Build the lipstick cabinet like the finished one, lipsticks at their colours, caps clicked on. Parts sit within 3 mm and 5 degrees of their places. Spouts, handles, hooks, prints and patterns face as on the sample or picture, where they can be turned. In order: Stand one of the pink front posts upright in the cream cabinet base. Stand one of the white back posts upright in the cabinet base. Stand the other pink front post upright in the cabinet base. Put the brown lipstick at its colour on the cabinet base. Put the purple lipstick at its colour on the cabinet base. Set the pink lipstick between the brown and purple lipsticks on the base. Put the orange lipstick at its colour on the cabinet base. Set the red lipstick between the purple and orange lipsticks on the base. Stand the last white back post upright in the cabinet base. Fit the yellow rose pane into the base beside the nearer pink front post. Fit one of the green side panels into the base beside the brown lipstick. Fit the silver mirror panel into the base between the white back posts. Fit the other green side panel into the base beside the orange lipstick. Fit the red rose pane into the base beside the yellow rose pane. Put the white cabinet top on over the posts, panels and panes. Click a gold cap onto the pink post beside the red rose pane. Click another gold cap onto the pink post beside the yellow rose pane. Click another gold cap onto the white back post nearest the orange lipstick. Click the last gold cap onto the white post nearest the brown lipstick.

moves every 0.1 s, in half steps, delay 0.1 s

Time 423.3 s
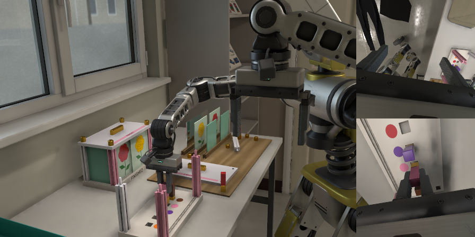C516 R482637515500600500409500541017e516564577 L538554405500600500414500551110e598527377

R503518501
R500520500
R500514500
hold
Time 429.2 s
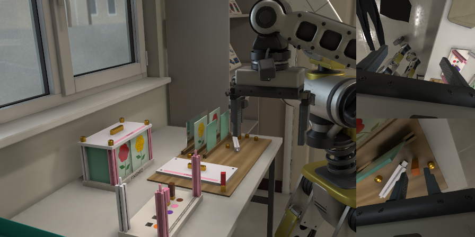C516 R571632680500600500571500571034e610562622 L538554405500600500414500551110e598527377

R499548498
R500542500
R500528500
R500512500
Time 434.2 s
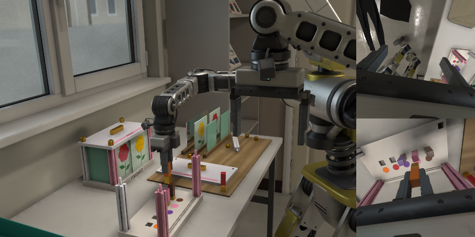C516 R482618508501600501544499590017e513557570 L538554405500600500414501551110e598527377

R452528409
R457546418500496500500
R467564440500496500500
R478574463
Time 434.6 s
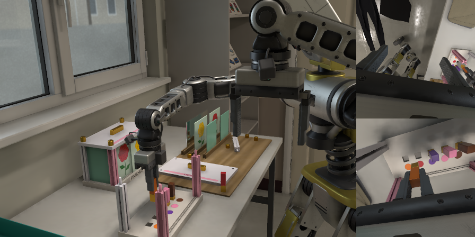C516 R473625489501600500541499591017e511563547 L538554405500600500414501551110e598527377

R488562485499498503500
R497542497
R498520501
hold
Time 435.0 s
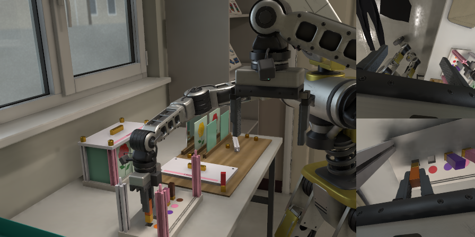C516 R471637486500600500540500592017e512568543 L538554405500600500414500551110e598527377

hold
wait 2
R499506503
R498512505
R499518504
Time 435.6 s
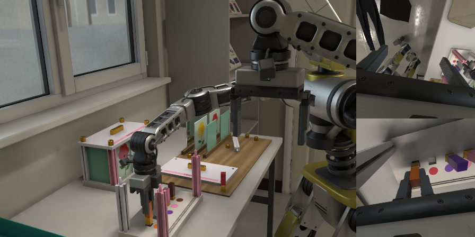C516 R470638486500600500540500592017e512569543 L538554405500600500414500551110e598527377

R501518502
R500512500
hold
hold
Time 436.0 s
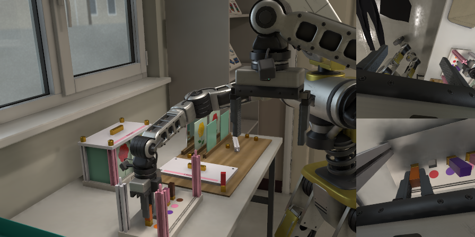C516 R470641487500600500540500592017e513570542 L538554405500600500414500551110e598527377

R500504500
R500508500500500500517
hold
hold
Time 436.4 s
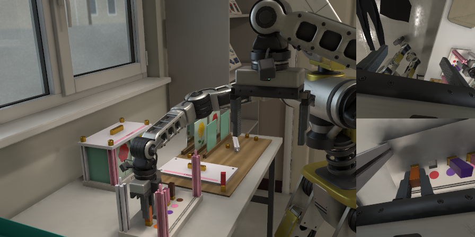C516 R470642487500600500540500592017e513571542 L538554405500600500414500551110e598527377

hold
hold
hold
R500498500
R500488500
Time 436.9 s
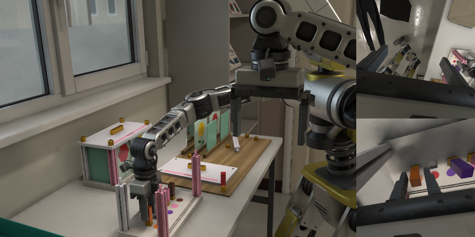C516 R470642487500600500540500592034e513570542 L538554405500600500414500551110e598527377

R500472500
R500452500
R503440501
R510442509
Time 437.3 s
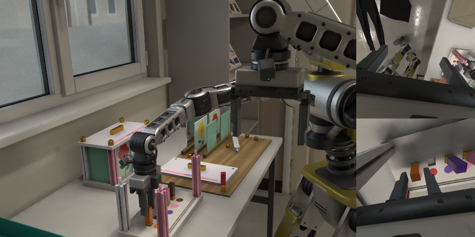C516 R470634487500600500540500592034e512566544 L538554405500600500414500551110e598527377

R521448518501498497500
R537446531501496496500
R553438545498494494500
R562434554497492492500
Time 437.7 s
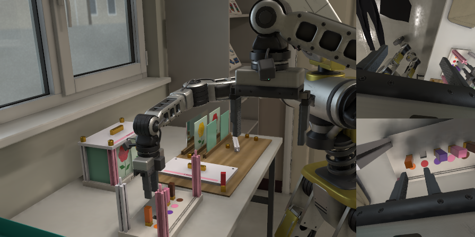C516 R476622492502600500538499592034e511559557 L538554405500600500414500551110e598527377

R566434557498492490500
R568436558498492490500e514464574
R571440561498492490500e519468574
R575450564498492490500
